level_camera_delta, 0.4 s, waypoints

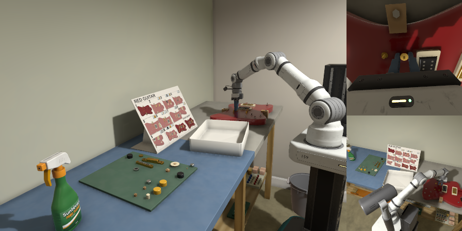R 444 439 1701, -1 100 0, 49 0 87, 20. Base. Camera 501, -1 26 96, 100 5 0

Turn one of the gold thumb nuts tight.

R501500500500554499494 B500500500
